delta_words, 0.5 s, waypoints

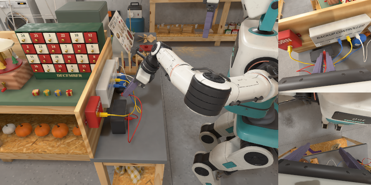R 333 328 903, 0 100 0, -40 0 -92, 128. L -70 511 644, -56 82 11, 19 0 98, 12. Base. Camera 696, -1 62 78, 100 2 0

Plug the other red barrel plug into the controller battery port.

R right 0 tipaway 0 L left 36 down 21 near 2 ccw 8 close 12 B500500500
